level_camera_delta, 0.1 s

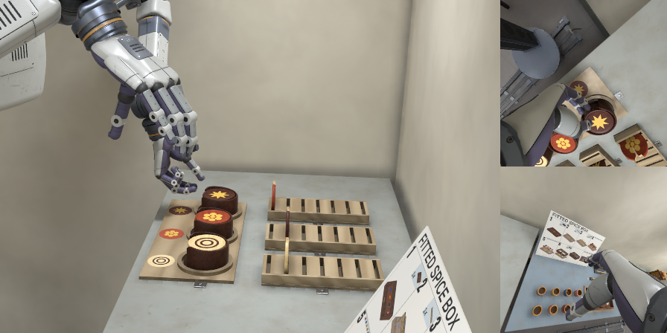R -123 294 937, 0 100 0, 90 0 -44, 96, tips 15 -12 123, 21 106 124, 4 106 125, -13 107 122, -28 104 102. L -116 626 1651, 83 56 -7, 56 -83 -3, 16, tips 15 -32 124, 24 -62 125, 6 -62 125, -10 -40 64, -22 -39 58. Base. Camera 1511, 1 33 94, 100 -2 0

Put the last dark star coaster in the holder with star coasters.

R500500500 L496493500500500500501t500500500i500500500m499500500r500500502l501500501
